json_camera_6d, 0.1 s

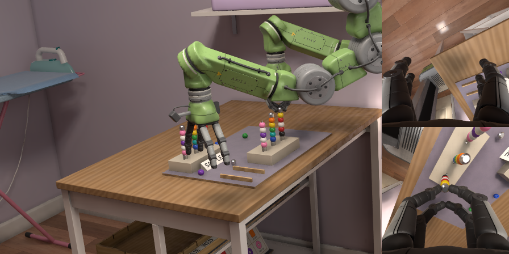R 291 -67 2089, 11 96 26, -99 9 6, 11, tips 18 -14 146, 18 13 146, -18 6 144, -18 -7 144. L 41 73 1661, 11 96 27, -43 -20 88, 126, tips 18 74 147, 18 -74 147, -18 -74 147, -18 74 147. Base. Camera 676, -11 -96 -27
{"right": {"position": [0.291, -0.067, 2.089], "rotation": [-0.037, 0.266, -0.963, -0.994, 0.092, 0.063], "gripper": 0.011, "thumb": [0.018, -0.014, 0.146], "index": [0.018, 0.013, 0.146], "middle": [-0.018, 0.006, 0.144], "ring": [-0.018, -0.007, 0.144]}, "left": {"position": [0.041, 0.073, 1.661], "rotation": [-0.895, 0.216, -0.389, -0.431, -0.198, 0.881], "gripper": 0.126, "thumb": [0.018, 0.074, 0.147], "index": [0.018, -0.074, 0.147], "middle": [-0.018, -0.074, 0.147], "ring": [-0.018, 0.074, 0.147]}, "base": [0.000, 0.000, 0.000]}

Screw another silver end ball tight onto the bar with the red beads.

{"right": {"position": [0.299, -0.067, 2.088], "rotation": [-0.499, 0.287, -0.818, -0.859, -0.044, 0.509], "gripper": 0.000, "thumb": [0.018, -0.007, 0.144], "index": [0.020, 0.003, 0.142], "middle": [-0.018, 0.003, 0.143], "ring": [-0.018, -0.003, 0.143]}, "left": {"position": [0.041, 0.073, 1.661], "rotation": [-0.896, 0.214, -0.390, -0.431, -0.199, 0.880], "gripper": 0.126, "thumb": [0.018, 0.074, 0.147], "index": [0.018, -0.074, 0.147], "middle": [-0.018, -0.074, 0.147], "ring": [-0.018, 0.074, 0.147]}, "base": [0.000, 0.000, 0.000]}
